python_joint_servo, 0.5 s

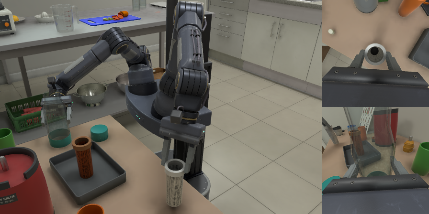R joints 125 -77 120 87 131 82 56, 555 182 105, 23 95 -21, 97 -24 0, 79. L joints 31 8 -31 86 6 50 150, 314 644 155, 30 22 -93, 59 -81 0, 56. Torso joints 406. Base. Camera 629 1156 659, -41 -78 -48, -89 46 1
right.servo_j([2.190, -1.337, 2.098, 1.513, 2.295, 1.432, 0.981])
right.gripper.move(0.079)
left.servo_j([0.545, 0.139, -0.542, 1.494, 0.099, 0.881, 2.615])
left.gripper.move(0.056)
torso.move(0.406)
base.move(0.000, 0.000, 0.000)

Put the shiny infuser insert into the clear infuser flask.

right.gripper.move(0.069)
left.servo_j([0.345, 0.011, -0.431, 1.481, -0.135, 1.083, 2.766])
left.gripper.move(0.050)
